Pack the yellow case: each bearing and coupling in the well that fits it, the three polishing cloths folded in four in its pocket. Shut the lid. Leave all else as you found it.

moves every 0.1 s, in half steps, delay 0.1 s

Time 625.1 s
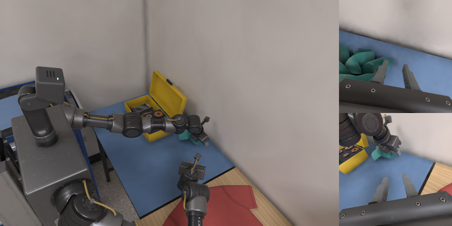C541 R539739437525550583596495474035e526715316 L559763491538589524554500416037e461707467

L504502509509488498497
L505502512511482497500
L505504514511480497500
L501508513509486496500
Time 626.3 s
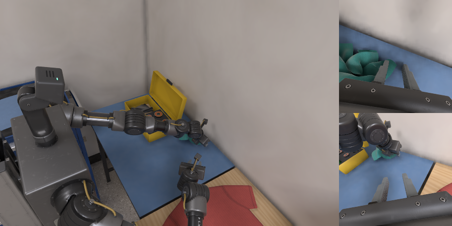C541 R539738437525550583596495474035e526715316 L559767495537585537565505424034e466698461

L498504501499500502496e493520509
L495504503499500502491e486538515
L494504507
L493504509500498500493
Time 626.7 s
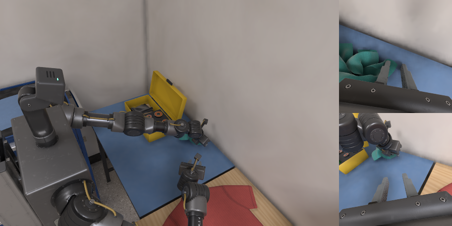C541 R539738437525550583596495474035e526715316 L559767495536586537565505424025e464703463

L493502511
L494502507502500501495
L494502507
L494502507500500500495
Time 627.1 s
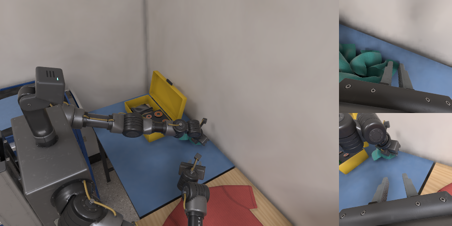C541 R539739437525550583596495474035e526715316 L558767497536585537565505424015e462706465

L494502507
L495502505500500500497
L495502505
L495502505500500500495
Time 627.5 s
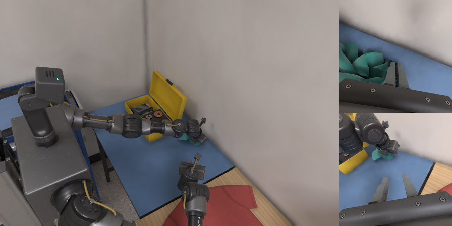C541 R539738437525550583596495474035e526715316 L557767498537585537565505424004e460709466

L494502507
hold
hold
hold
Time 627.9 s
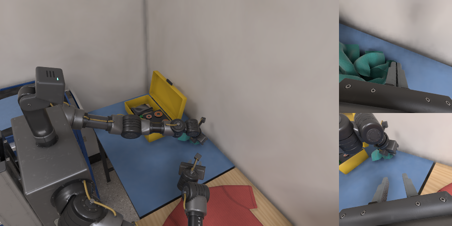C541 R539738437525550583596495474035e526715316 L556767498537585537565505424001e460711467

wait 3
L496492499499502498500
L493482494497504495500
L492472492498504493500
L491466489498504491500
